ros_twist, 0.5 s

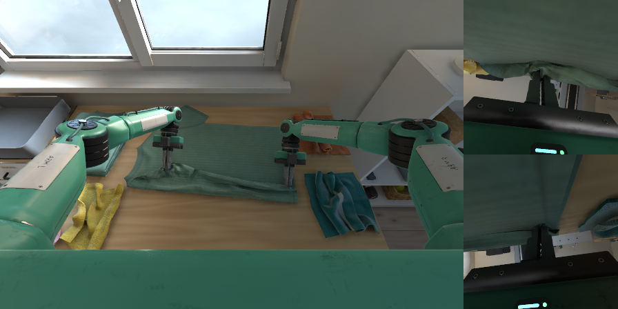R 486 -220 772, -79 6 -62, -7 -100 -1, 3. L 557 265 781, -83 7 -56, -8 -100 0, 4. Base. Head 0 54. Camera 129 0 1462, 58 0 -81, 0 -100 0

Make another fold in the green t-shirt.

right_twist: {linear: {x: 0.004, y: 0.000, z: -0.001}, angular: {x: 0.00, y: 0.00, z: -0.02}}
right_gripper: {position: 0.018}
left_twist: {linear: {x: 0.001, y: 0.000, z: -0.001}, angular: {x: 0.00, y: 0.01, z: 0.01}}
left_gripper: {position: 0.018}
cmd_vel: {linear: {x: 0.000, y: 0.000}, angular: {z: 0.000}}
head: {pan: 0.00, tilt: 0.00}
